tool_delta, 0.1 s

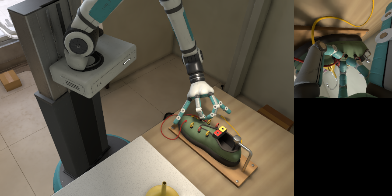R 232 746 665, 19 63 -76, 9 -78 -62, 16, tips 0 -16 133, 113 -37 129, 10 13 133, -9 13 132, -112 -37 130. Base. Camera 825, 0 69 73, 100 0 0

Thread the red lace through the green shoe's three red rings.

R499498507500500500501t500500500i500500500m500500500r500500500l499500500 B500500500
